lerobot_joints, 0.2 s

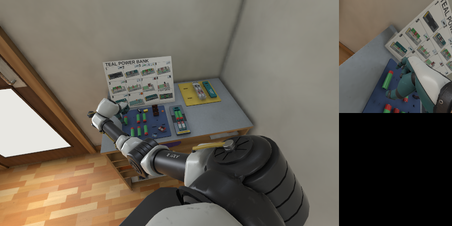R joints 40 -5 47 -37 -65 42, 624 -261 871, -11 -17 -98, 83 -56 0, 50, tips 15 2 124, 15 92 125, 6 43 74, -10 40 66, -21 39 59. Torso joints 422. Base. Head -46 48. Camera 50 -59 1523, 46 -48 -75, -71 -70 0
{"j1.pos": 39.9, "j2.pos": -5.4, "j3.pos": 47.0, "j4.pos": -37.4, "j5.pos": -65.0, "j6.pos": 42.2, "grip.pos": 52, "thumb_x.pos": 14.8, "thumb_y.pos": 2.2, "thumb_z.pos": 124.4, "index_x.pos": 15.2, "index_y.pos": 91.5, "index_z.pos": 125.5, "middle_x.pos": 6.1, "middle_y.pos": 43.5, "middle_z.pos": 74.1, "ring_x.pos": -9.6, "ring_y.pos": 40.2, "ring_z.pos": 66.0, "little_x.pos": -21.2, "little_y.pos": 39.0, "little_z.pos": 59.1, "t1.pos": 421.9, "forward.pos": 0.0, "left.pos": 0.0, "turn_left.pos": 0.0, "pan.pos": -45.6, "tilt.pos": 48.0}

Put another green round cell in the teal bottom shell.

{"j1.pos": 39.8, "j2.pos": -5.3, "j3.pos": 44.9, "j4.pos": -38.4, "j5.pos": -63.1, "j6.pos": 43.1, "grip.pos": 53, "thumb_x.pos": 14.9, "thumb_y.pos": 1.3, "thumb_z.pos": 124.3, "index_x.pos": 15.2, "index_y.pos": 91.6, "index_z.pos": 125.5, "middle_x.pos": 6.1, "middle_y.pos": 43.5, "middle_z.pos": 74.2, "ring_x.pos": -9.6, "ring_y.pos": 40.2, "ring_z.pos": 66.0, "little_x.pos": -21.0, "little_y.pos": 39.0, "little_z.pos": 59.2, "t1.pos": 421.9, "forward.pos": 0.1, "left.pos": -0.2, "turn_left.pos": 0.0, "pan.pos": -45.5, "tilt.pos": 48.0}
